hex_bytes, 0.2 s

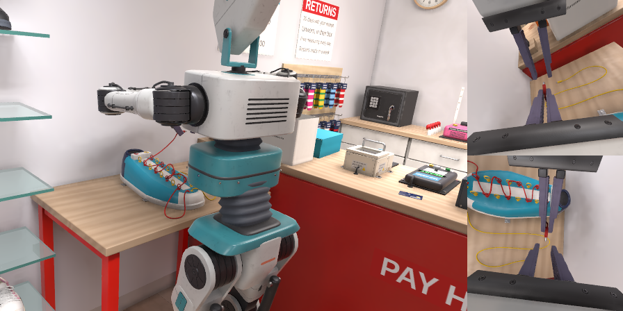R -159 358 1703, -40 92 4, -64 -31 71, 30. L -205 368 1661, 33 65 68, 64 37 -67, 7. Base. Camera 1357, 3 26 96, 100 -10 0

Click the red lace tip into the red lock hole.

71D7DC81F7EB79F9C8C337757C67867B4710968FF3800800800
